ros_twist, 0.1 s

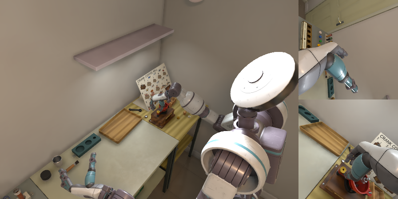R 688 -251 939, 1 1 -100, 98 18 1, 33, tips 17 31 153, 34 85 155, 9 84 154. L 540 542 1252, 88 -47 11, -47 -80 36, 119, tips 21 14 152, 30 -130 154, 6 -130 154. Base. Camera 37 754 2001, 46 -63 -63, -79 -62 4

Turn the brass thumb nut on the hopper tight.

right_twist: {linear: {x: -0.016, y: 0.074, z: 0.003}, angular: {x: 0.00, y: 0.00, z: 0.00}}
right_gripper: {position: 0.034}
right_thumb: {thumb_x: 0.015, thumb_y: -0.005, thumb_z: 0.006}
right_index: {index_x: 0.000, index_y: 0.000, index_z: 0.000}
right_middle: {middle_x: 0.000, middle_y: 0.000, middle_z: 0.000}
left_twist: {linear: {x: 0.000, y: 0.000, z: 0.000}, angular: {x: 0.00, y: 0.00, z: 0.00}}
left_gripper: {position: 0.119}
left_thumb: {thumb_x: 0.000, thumb_y: 0.000, thumb_z: 0.000}
left_index: {index_x: 0.000, index_y: 0.000, index_z: 0.000}
left_middle: {middle_x: 0.000, middle_y: 0.000, middle_z: 0.000}
cmd_vel: {linear: {x: 0.000, y: 0.000}, angular: {z: 0.00}}
